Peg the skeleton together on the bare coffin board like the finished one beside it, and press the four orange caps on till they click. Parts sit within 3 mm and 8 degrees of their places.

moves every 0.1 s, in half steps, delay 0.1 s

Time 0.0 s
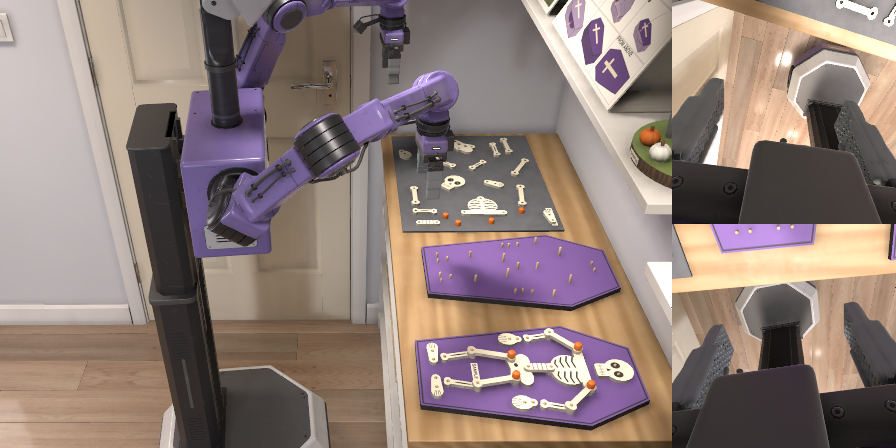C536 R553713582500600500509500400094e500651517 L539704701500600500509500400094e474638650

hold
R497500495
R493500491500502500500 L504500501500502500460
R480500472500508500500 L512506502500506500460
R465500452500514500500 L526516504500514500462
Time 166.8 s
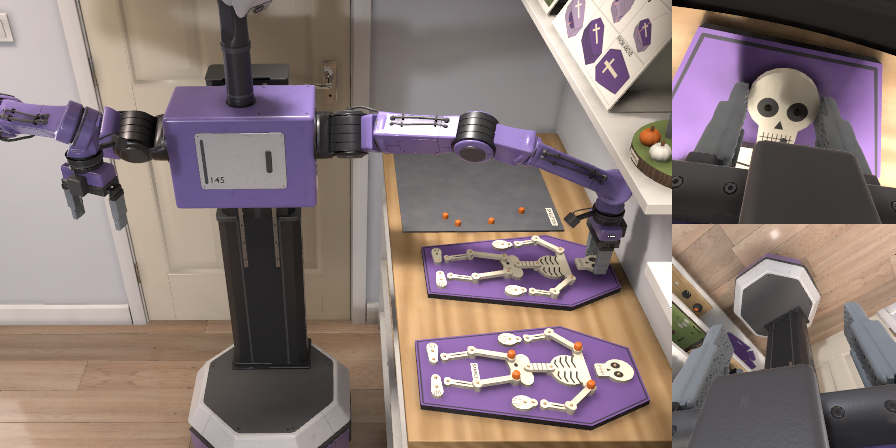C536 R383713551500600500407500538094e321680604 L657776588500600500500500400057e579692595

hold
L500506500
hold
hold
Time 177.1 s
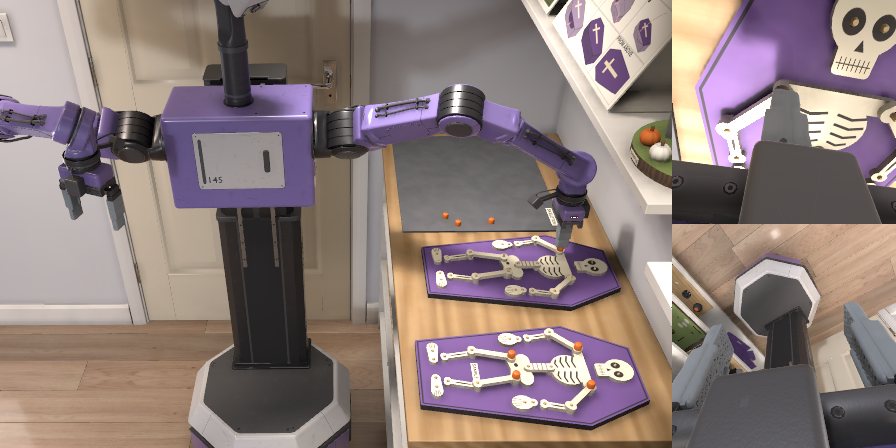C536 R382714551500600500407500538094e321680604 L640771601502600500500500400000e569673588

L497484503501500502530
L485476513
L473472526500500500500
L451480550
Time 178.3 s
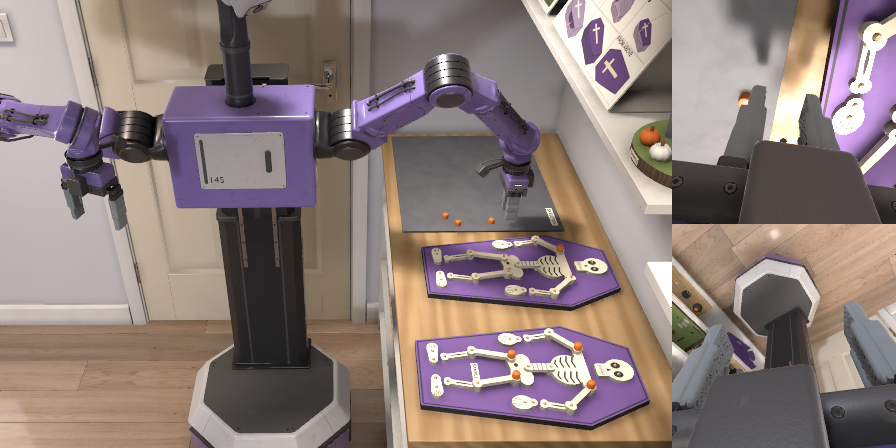C536 R383713551500600500407500538094e321680604 L609769633501600499500499400030e562657595

L474522528
L489510512
hold
hold
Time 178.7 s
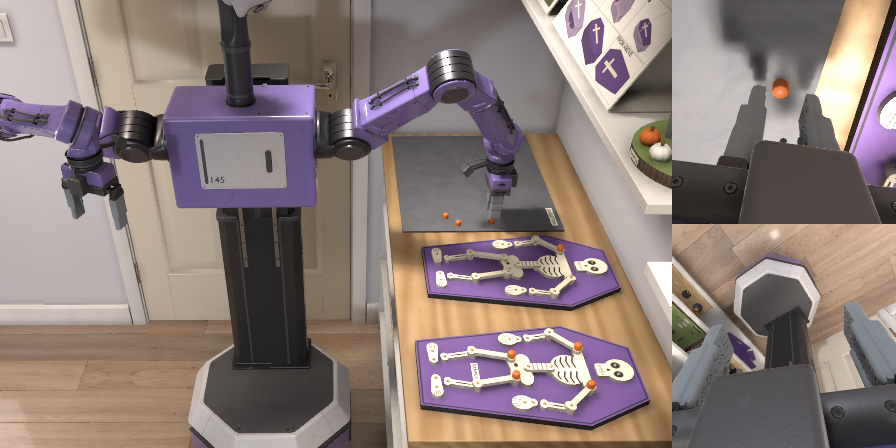C536 R383713551500600500407500538094e321680604 L604773638500600500500500400030e563657597

L500500500
hold
L501502502
L501508502
L501516502
L501524502
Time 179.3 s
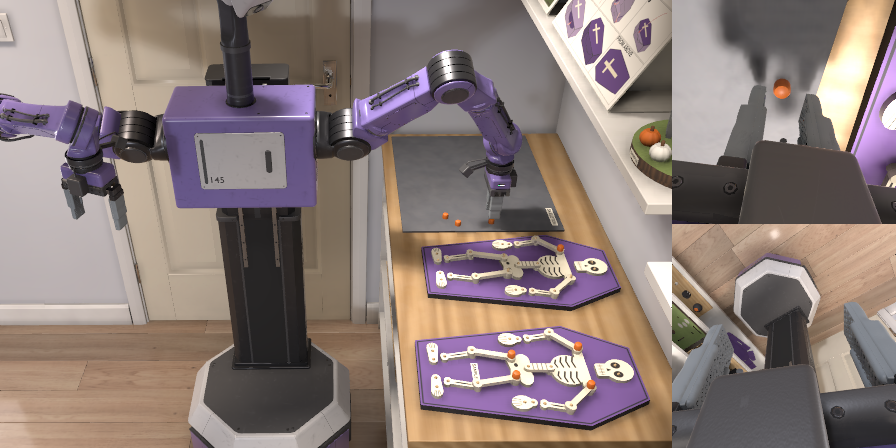C536 R383713551500600500407500538094e321680604 L604773638500600500500500400030e563657597

L500530503
L500526503
L501520502
hold
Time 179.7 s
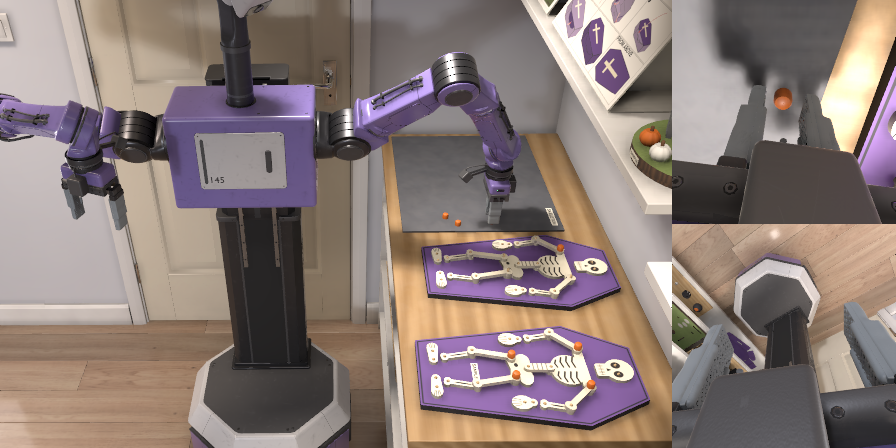C536 R383713551500600500407500538094e321680604 L604778638500600500500500400030e566660599

L500506500500500500470
hold
hold
hold
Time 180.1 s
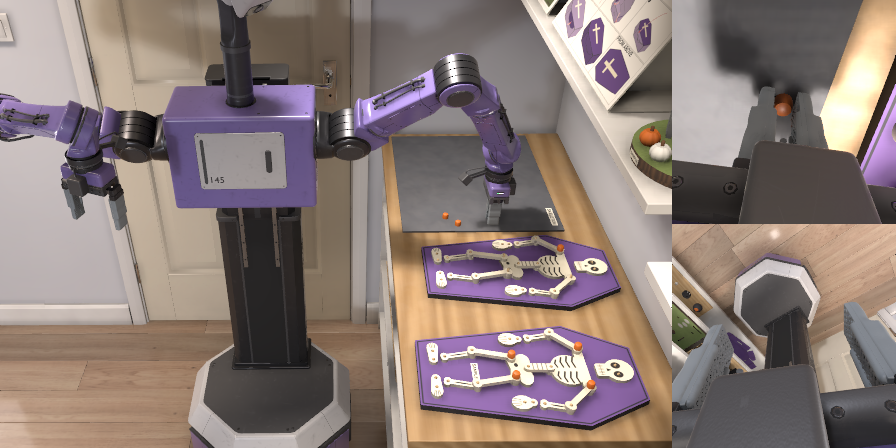C536 R383713551500600500407500538094e321680604 L605779638500600500500500400015e567660599

hold
L500492500
L502482499
L503458492
L511438480
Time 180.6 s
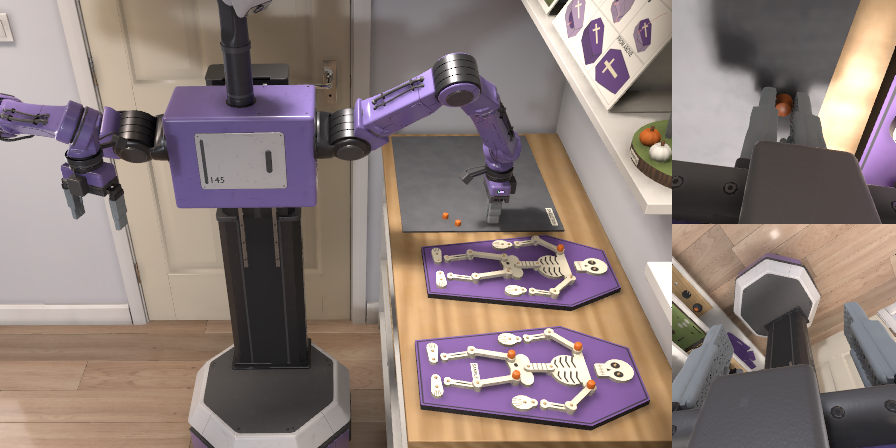C536 R383713551500600500407500538094e321680604 L605776638500600500500500400015e565659598

L525432455e461478457
L539442429e464488452
L553464402e475504450
L564484384e485514455
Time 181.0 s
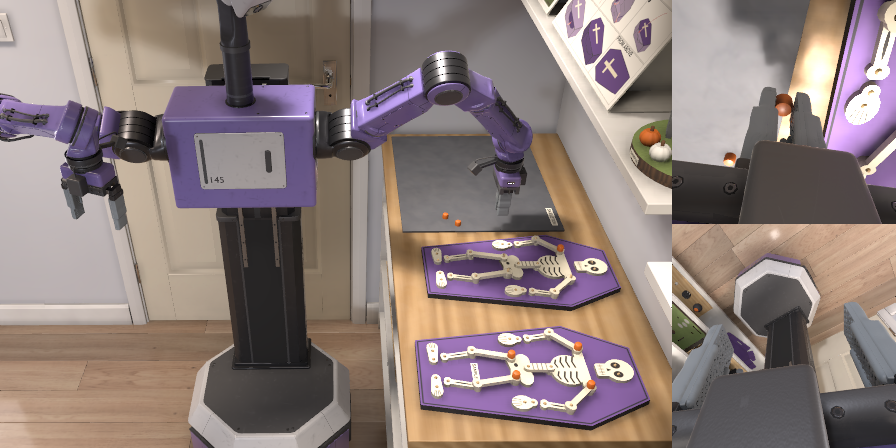C536 R383713551500600500407500538094e321680604 L609766630500600500500500400015e560656592

L570496373e496524459
L572500369e500530463
L572500369e505534466
L570500370e512540471
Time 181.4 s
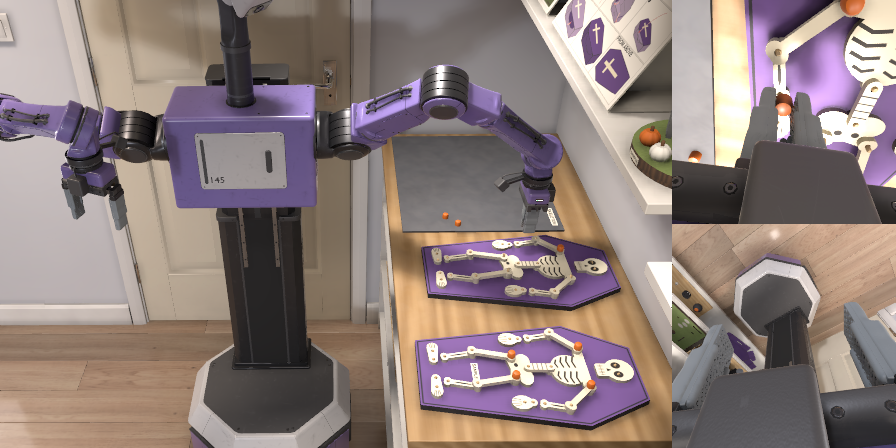C536 R383713551500600500407500538094e321680604 L622765608499600501500501400015e558660584

L570500370e516544476
L569502377e521550482
L560506392e522550486
L547510414
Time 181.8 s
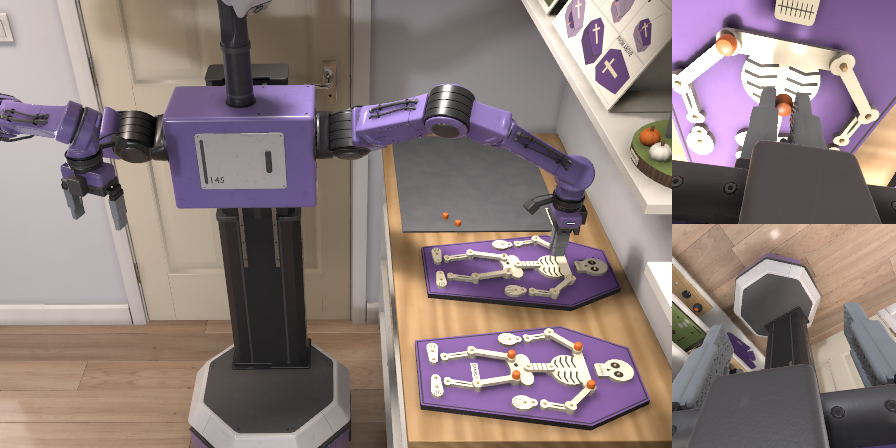C536 R383713551500600500407500538094e321680604 L634765585499600501500501400015e561668579

L531510444
L519508470
L509506489
L503506497
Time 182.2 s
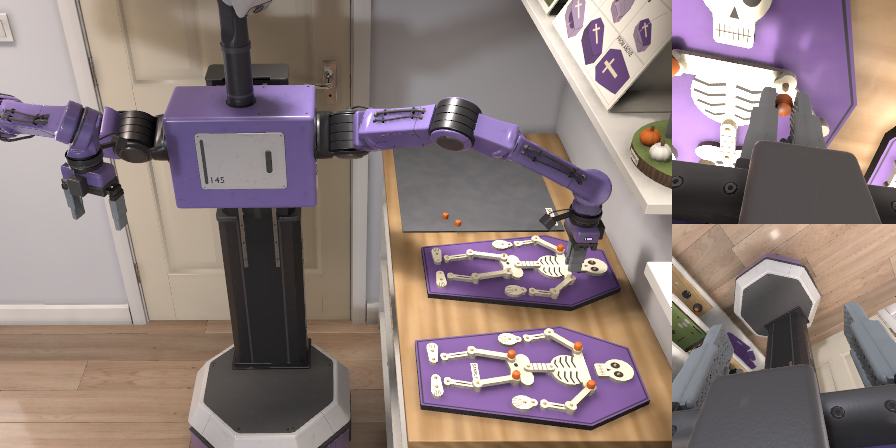C536 R383713551500600500407500538094e321680604 L639767575500600500500500400015e564675578

hold
L500502500
hold
hold
L500508500
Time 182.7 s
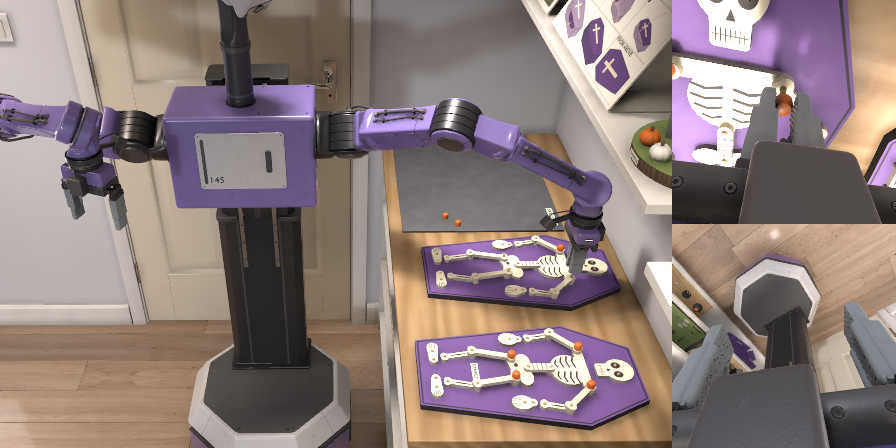C536 R383713551500600500407500538094e321680604 L639768575500600500500500400015e564675578

L500516500
L500520500
L500520500
L500518500
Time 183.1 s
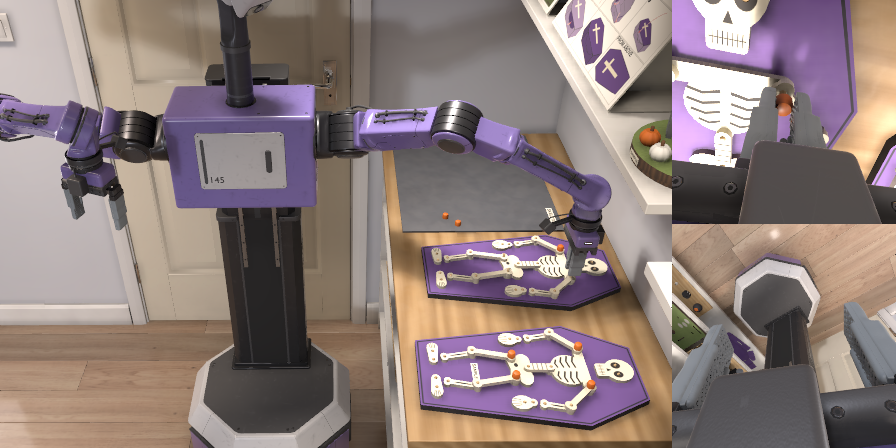C536 R383713551500600500407500538094e321680604 L639770575500600500500500400015e565676578

L500516500
L500510500
hold
hold
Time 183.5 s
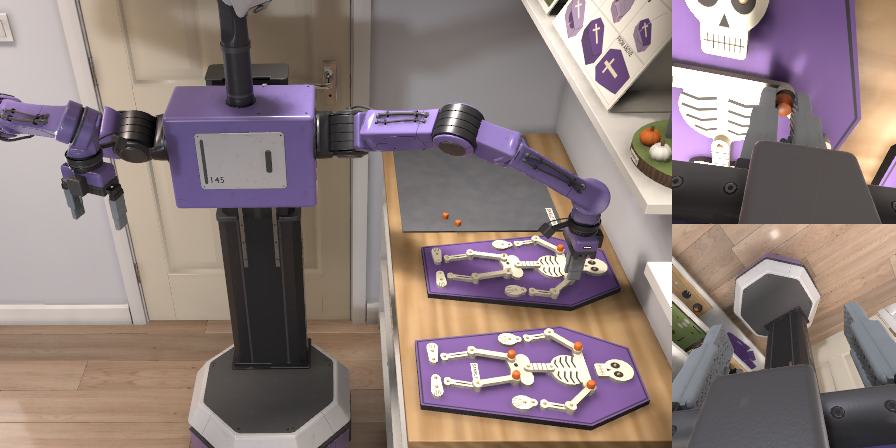C536 R383713551500600500407500538094e321680604 L639773575500600500500500400015e566678578

L500502500500500500510
L500502500500500500508
L500500500
L500490500
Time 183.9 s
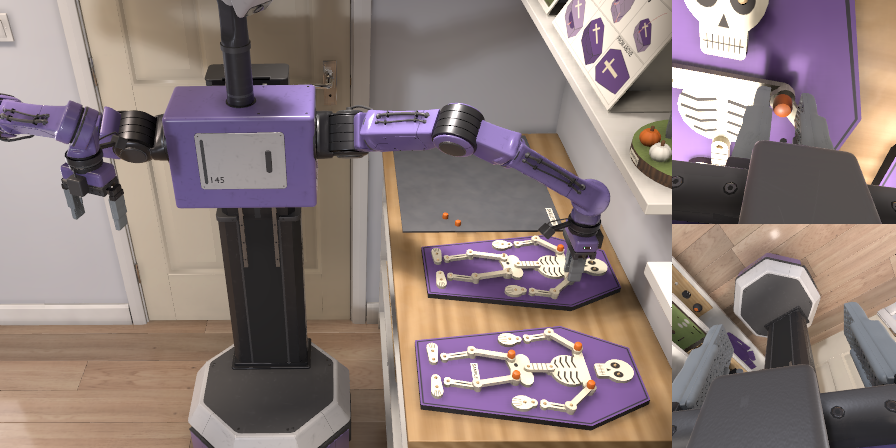C536 R383713551500600500407500538094e321680604 L639773575500600500500500400023e566678578

L500480500
L500480500
L500486500
L500494500
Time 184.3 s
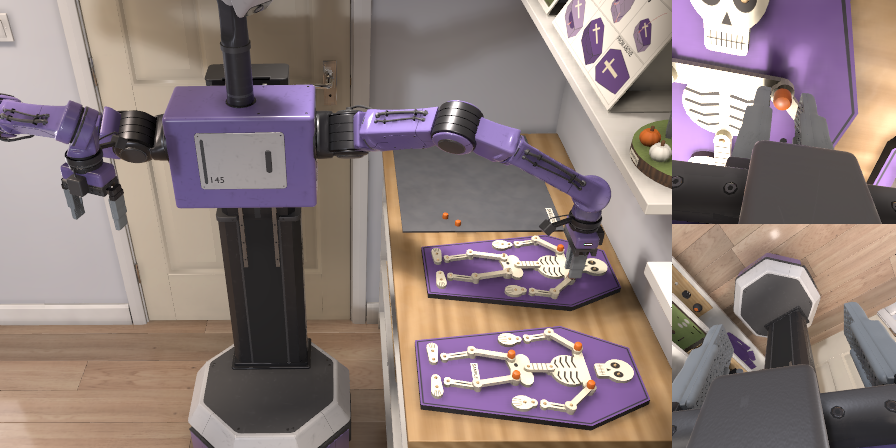C536 R383713551500600500407500538094e321680604 L639770575500600500500500400023e565677579

hold
hold
L498500501500500500477
hold
hold
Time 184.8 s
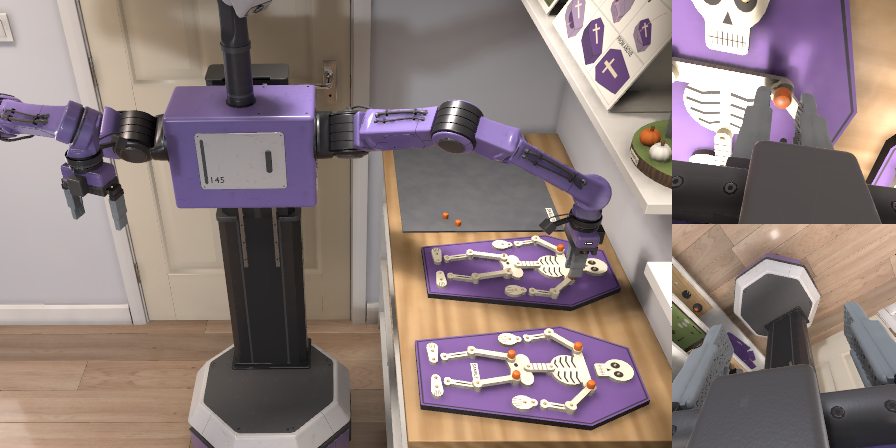C536 R383713551500600500407500538094e321680604 L640770575500600500500500400023e565676579

hold
hold
L500504500
L500510500
L500516500
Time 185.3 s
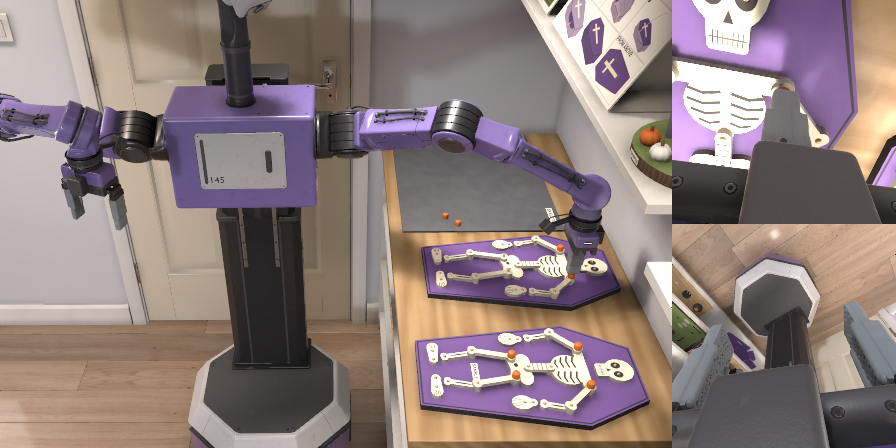C536 R383713551500600500407500538094e321680604 L639771575500600500500500400000e565676579

L500518500
L500522500
L500528500
L502530499
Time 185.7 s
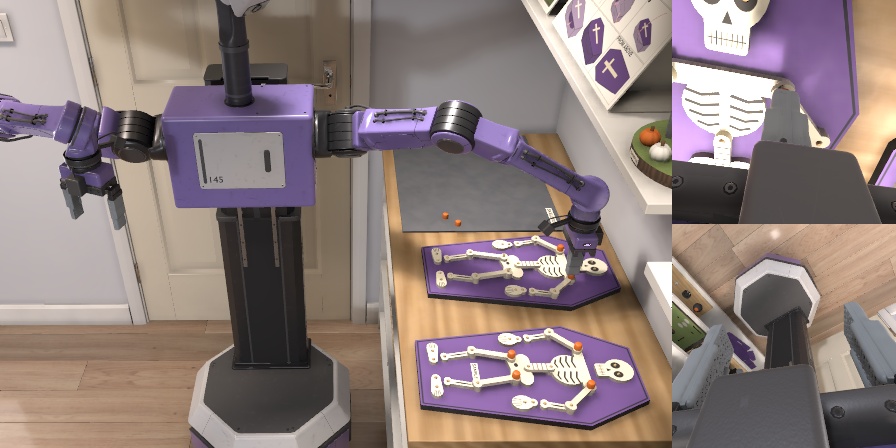C536 R382713552500600500407500538094e321680604 L639771575501600500500500400000e565677579

L500530500
L500532500
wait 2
L500514500
L500498500
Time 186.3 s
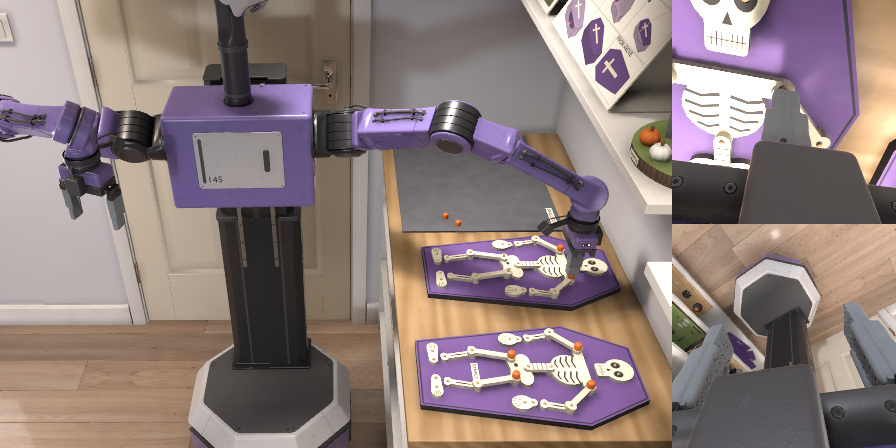C536 R382714552500600500407501538094e321680604 L639771575502600500500500400000e566677579

L500490500
L497484503500500503530
L486476515500500500500
L471472530e476466494
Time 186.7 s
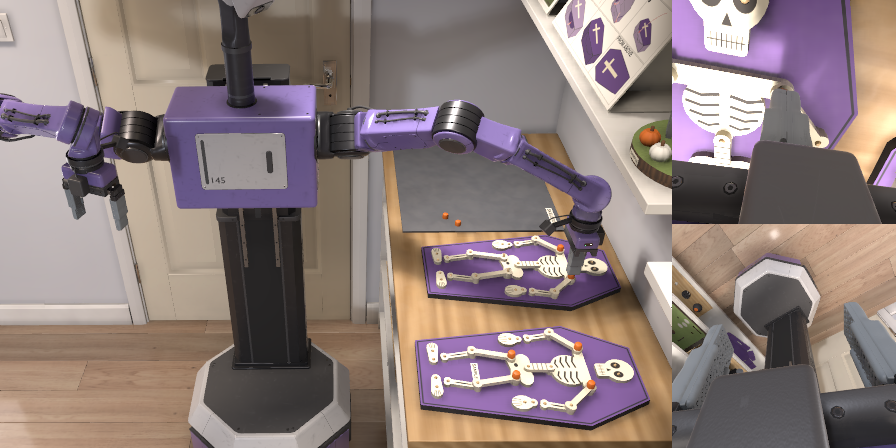C536 R383713551500600500407500538094e321680604 L639770575500600500500500400027e565675579

L449478554e465452493
L426490577e461444497
L408498598e457436505
L394500613e458436513
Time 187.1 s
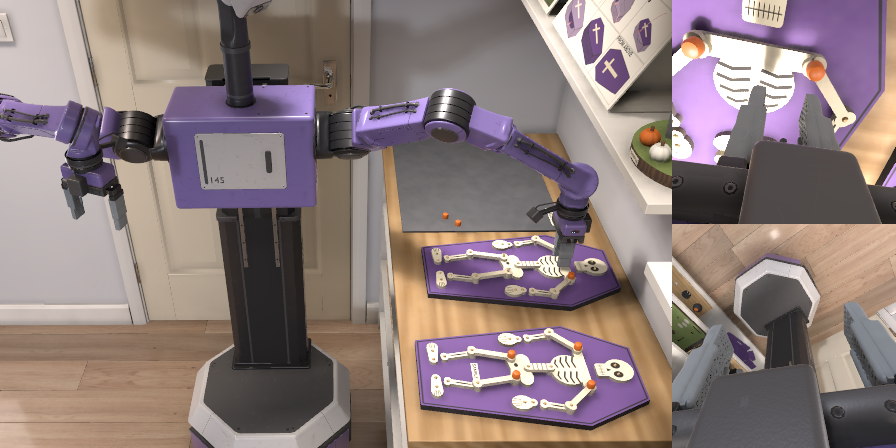C536 R383713551500600500407500538094e321680604 L632766583500600500500500400030e560668578

L388498621e462438520
L385500621e465444527
L386500619e472448535
L388502621e479454540
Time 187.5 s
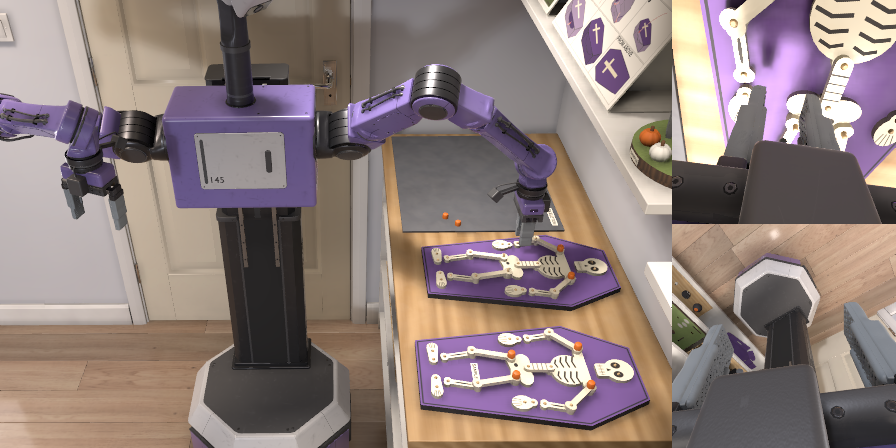C536 R383713551500600500407500538094e321680604 L613766604501600500500500400030e553657581

L389506620e488462545
L391514615e501470550
L405526601
L422532581e524496543
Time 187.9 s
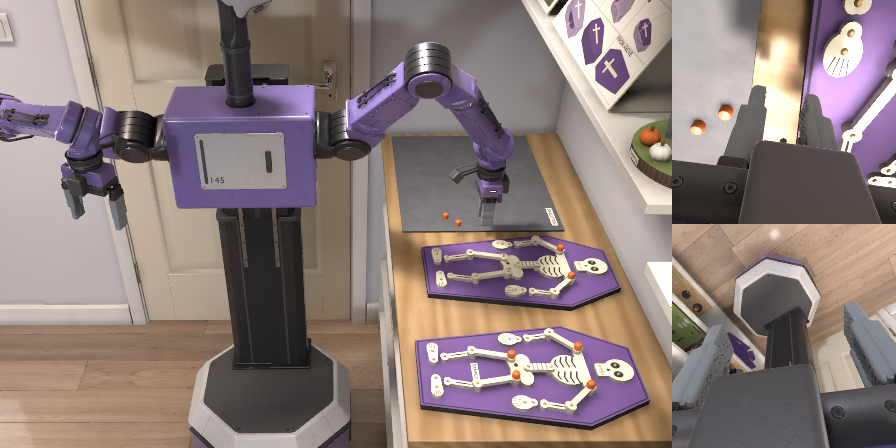C536 R383713551500600500407500538094e321680604 L593767624501600499500499400030e550649590

L451530553e525508523
L472522532e520514504
hold
hold
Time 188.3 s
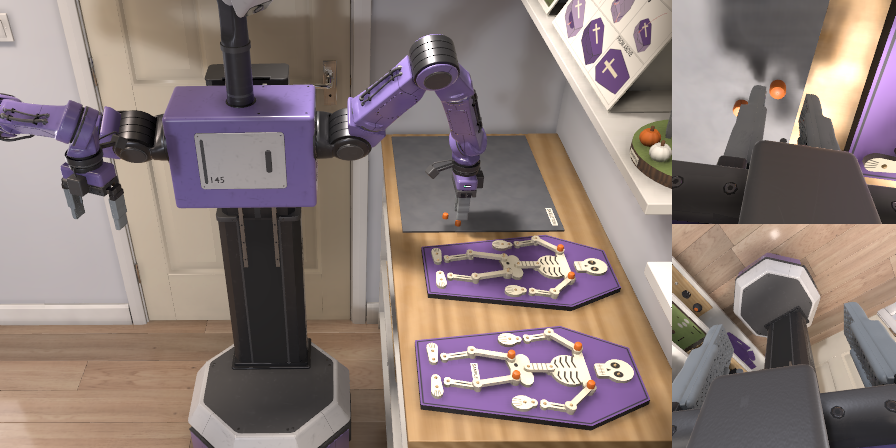C536 R383713551500600500407500538094e321680604 L582772636500600500500500400030e554650595

hold
L500500500
hold
L500502500
L500510500
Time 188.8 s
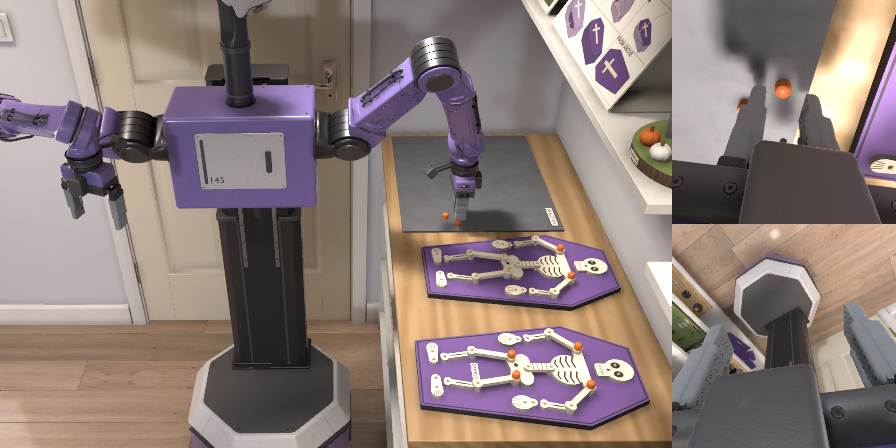C536 R383713551500600500407500538094e321680604 L582772636500600500500500400030e554650595

L500518500e514514498
L500526500e521520497
L501530502e523522496
L501526502e521516503
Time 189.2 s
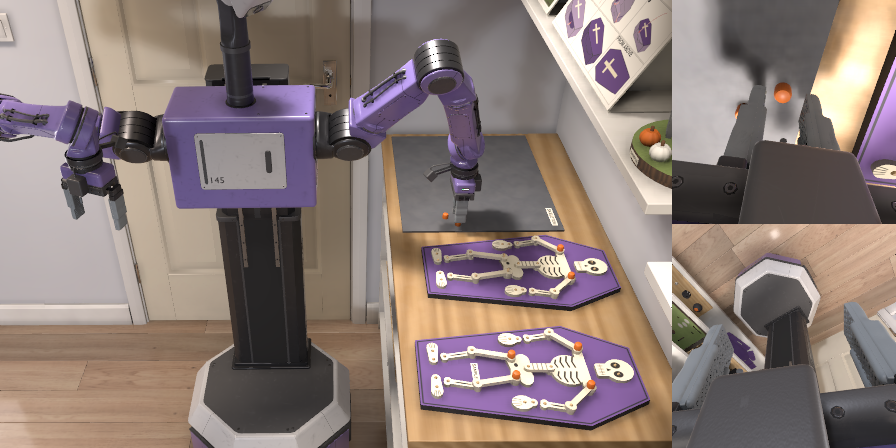C536 R383713551500600500407500538094e321680604 L582775636500600500500500400030e556652595

L500520500
L500510500
L500506500500500500470
hold
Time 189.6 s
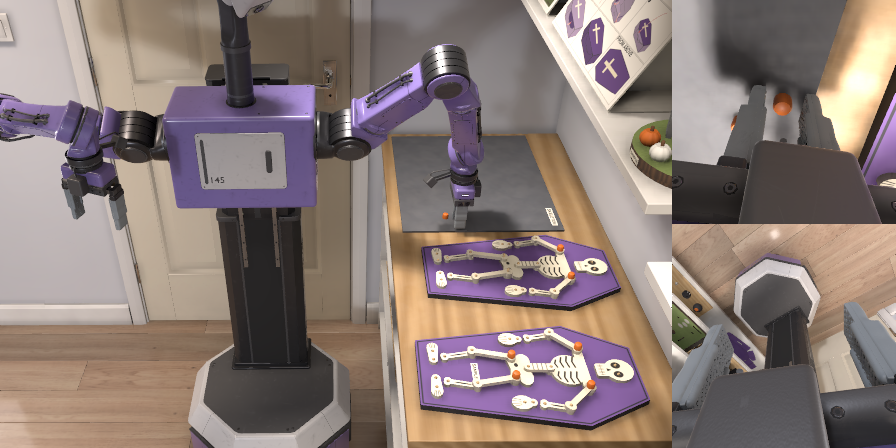C536 R383713551500600500407500538094e321680604 L582779636500600500500500400030e560654596

L500502500
hold
L500500500
L500494500
L500482497
L503458492
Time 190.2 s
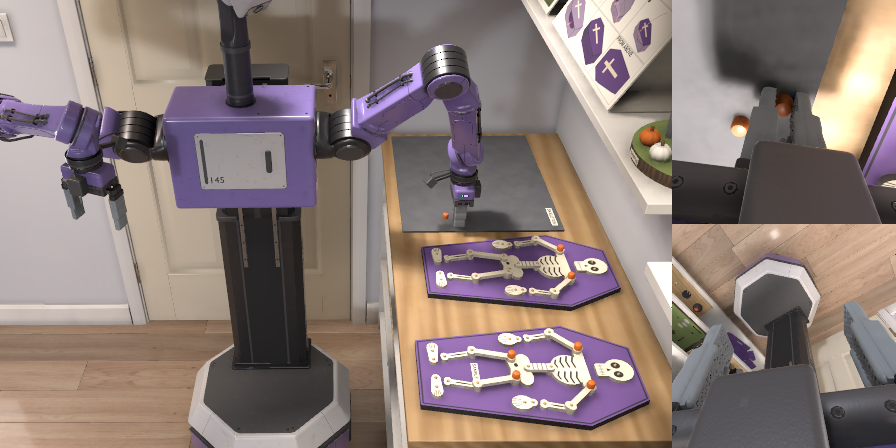C536 R383713551500600500407500538094e321680604 L582779636500600500500500400015e560654596

L509436479
L523432453
L538442428
L553464399e451504440
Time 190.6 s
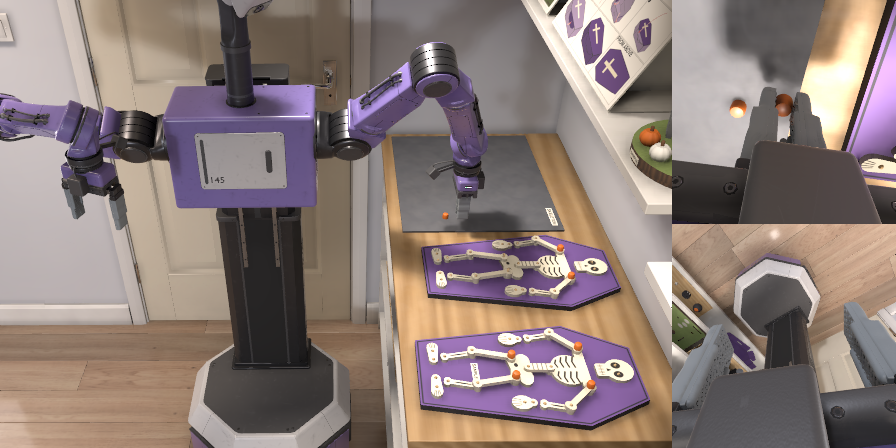C536 R383713551500600500407500538094e321680604 L584770633500600500500500400015e552650590

L562484383e464516444
L567496373e477524449
L566502374e487526458
L558506389e497524469
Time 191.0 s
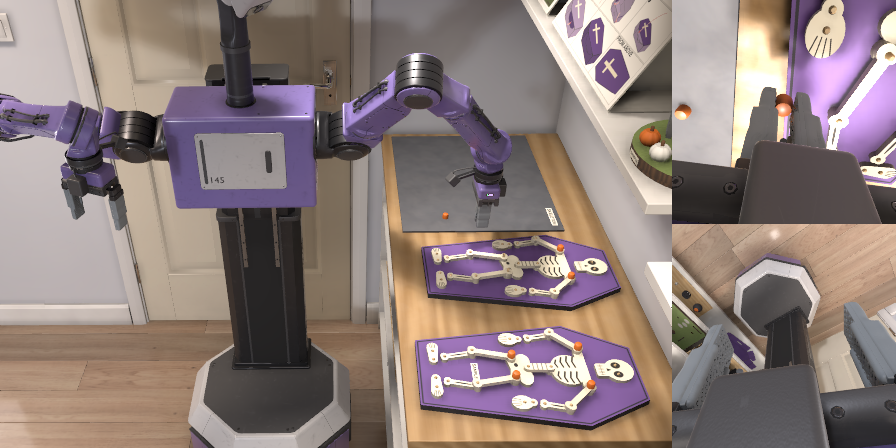C536 R383713551500600500407500538094e321680604 L594765614500600501500501400015e544652579

L546510410e503524476
L531510441
L519508467
L508506488
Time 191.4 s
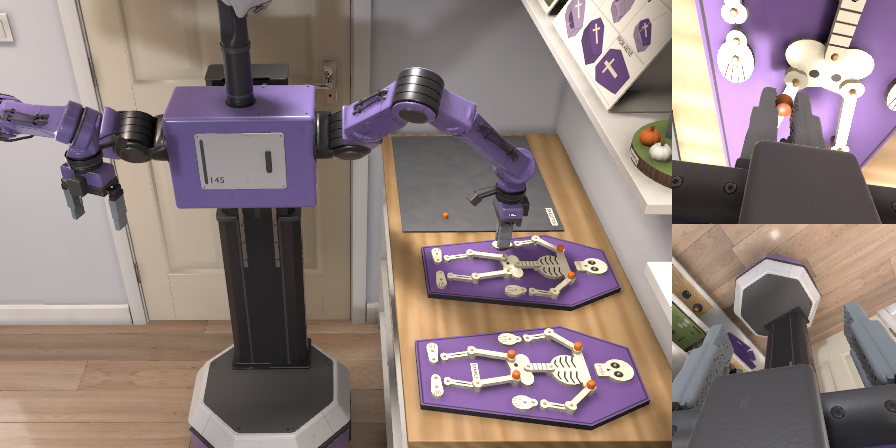C536 R383713551500600500407500538094e321680604 L603766597500600501500501400015e544657574

L503506497
L500504500
hold
hold
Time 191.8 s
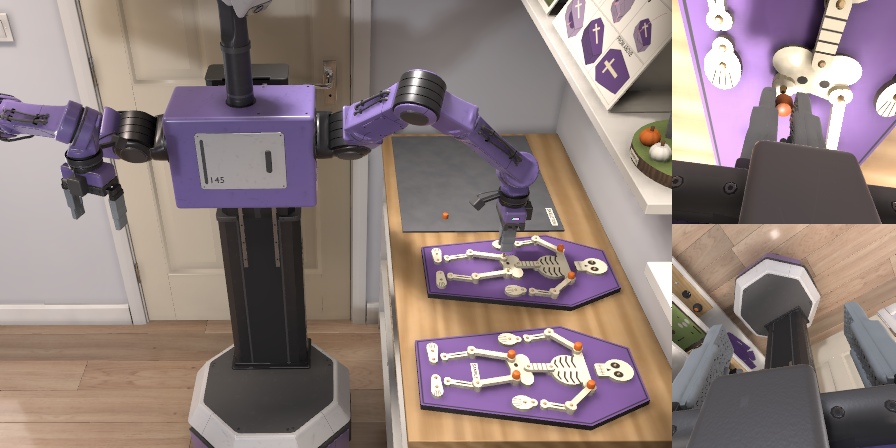C536 R383713551500600500407500538094e321680604 L604768595500600500500500400015e544657574

L500510500
L500518500
L500522500
L503520500
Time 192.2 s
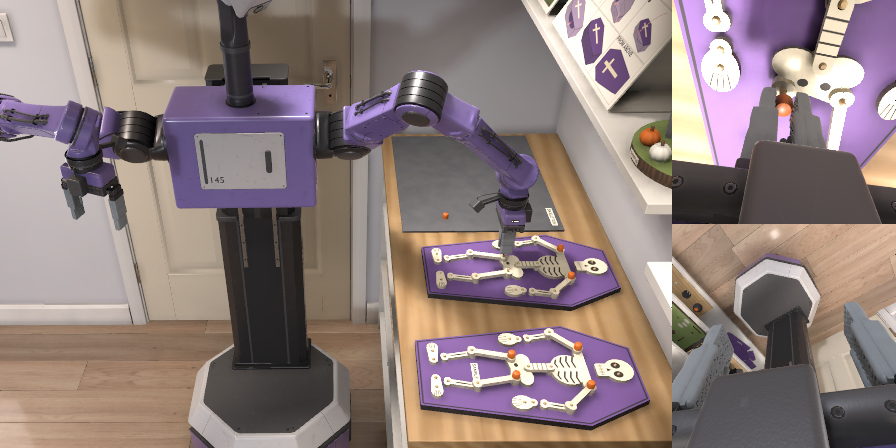C536 R383713551500600500407500538094e321680604 L604770595500600500500500400015e546658574

L501518502
L500516500
hold
hold
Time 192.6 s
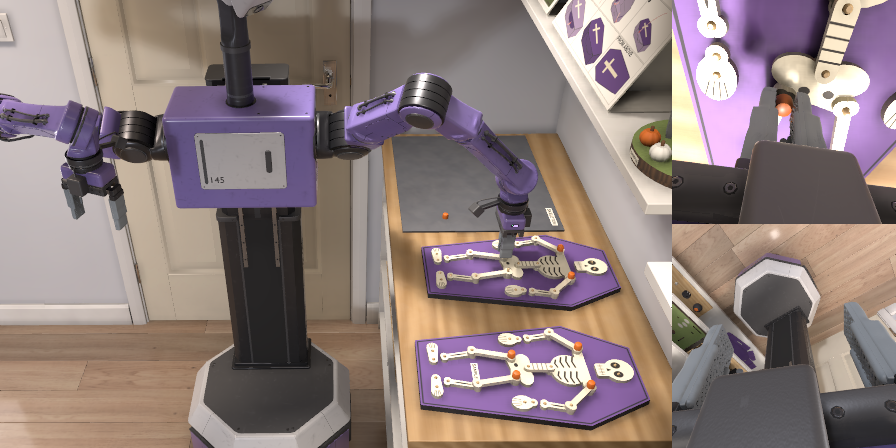C536 R383713551500600500407500538094e321680604 L604773596500600500500500400015e547659574

hold
L500502500500500500510
L500502500500500500508
hold
L500500500
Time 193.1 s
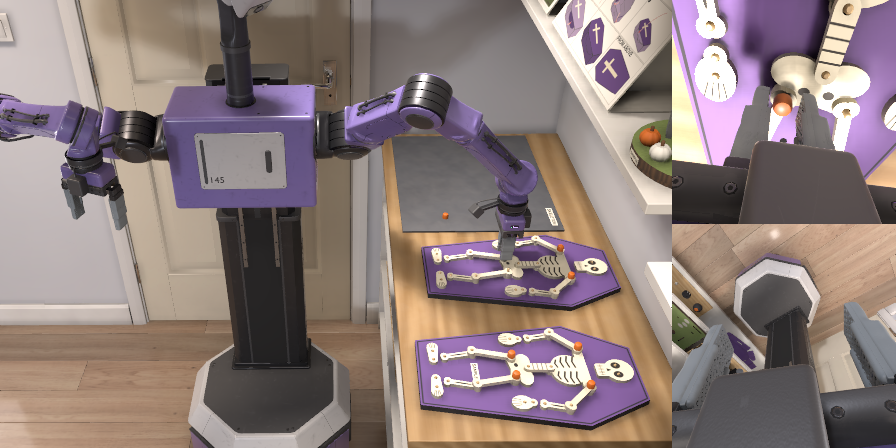C536 R383713551500600500407500538094e321680604 L604773595500600501500501400023e548660574

L500498500
L500490500
L500480500
L500480500
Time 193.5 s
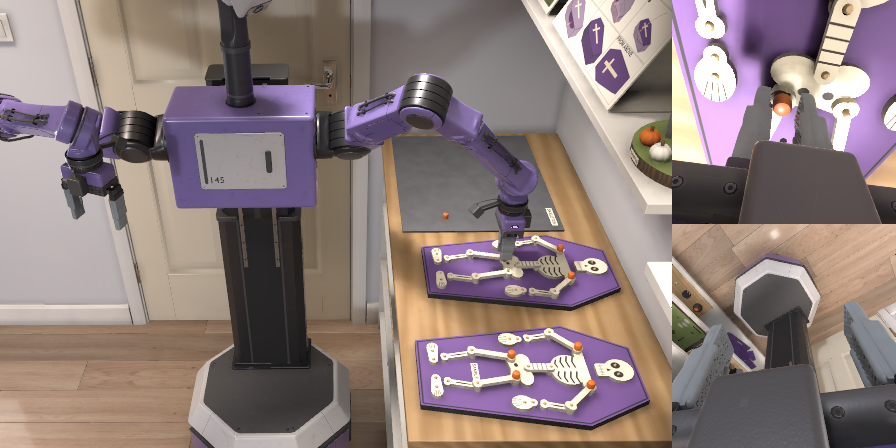C536 R383713551500600500407500538094e321680604 L604772595500600500500500400023e547659574

L500484500
hold
hold
hold
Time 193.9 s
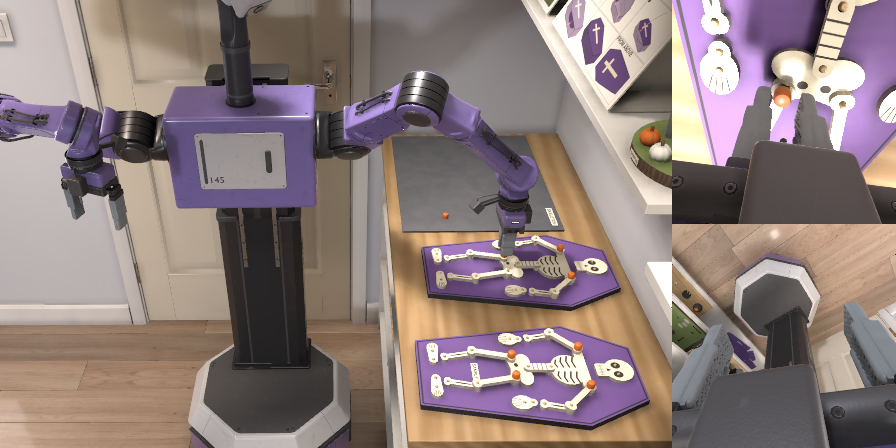C536 R383713551500600500407500538094e321680604 L604770595500600500500500400023e546658574

L500500500498500501477
hold
hold
hold
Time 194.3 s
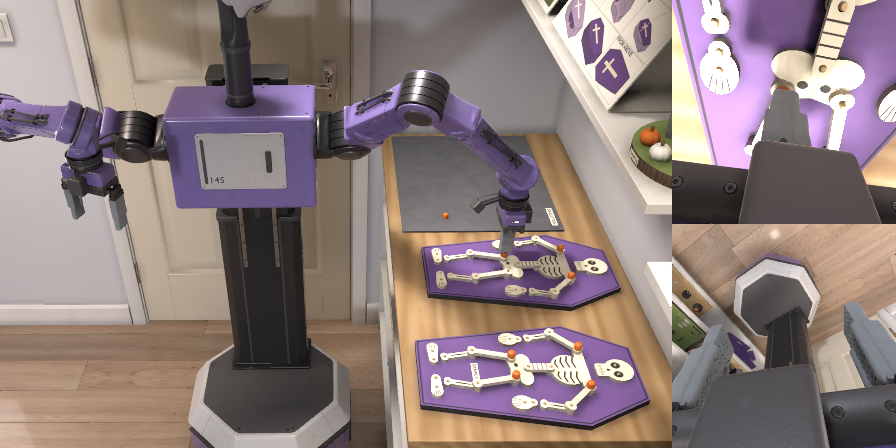C536 R383713551500600500407500538094e321680604 L604770595500600500500500400000e546658574

hold
L500506500
L500512500
L500516500
L500518500
L500522500
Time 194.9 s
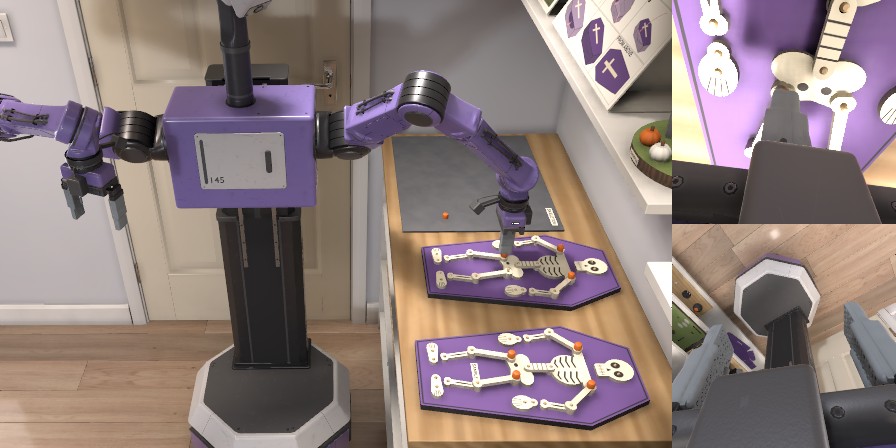C536 R383713551500600500407500538094e321680604 L604771595500600500500500400000e547658574

L500526500e510516494
L502528499e510516494
L502530499501500502500
L502532499
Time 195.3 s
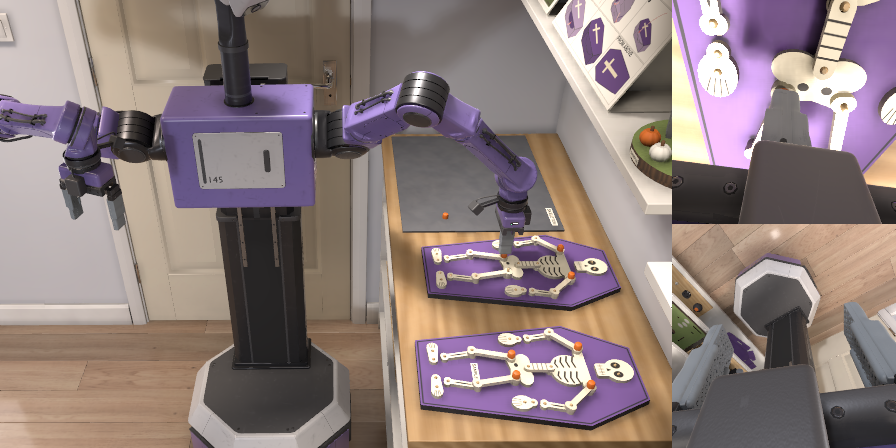C536 R382714552500600500407500538094e321680604 L604771595501600500500500400000e547659574

hold
hold
L500514500
L500498500
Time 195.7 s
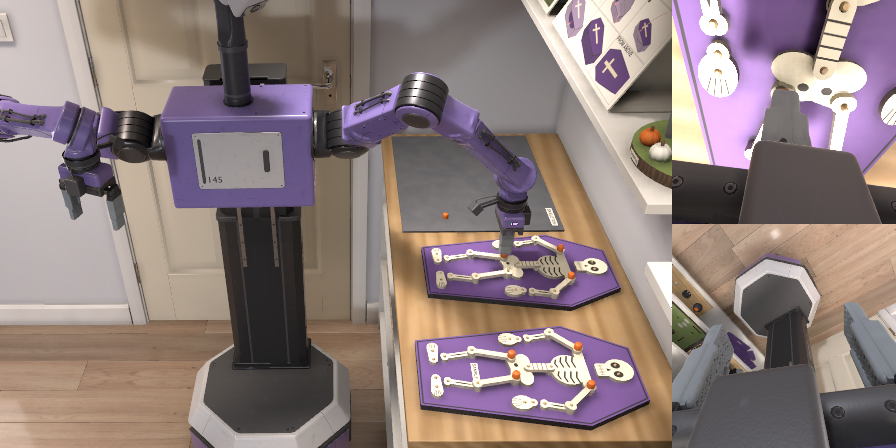C536 R382714552500600500407500538094e321680604 L604771595501600500500500400000e547659573

L500490500
L498484504498500501530
L489476518
L476472537500500500500
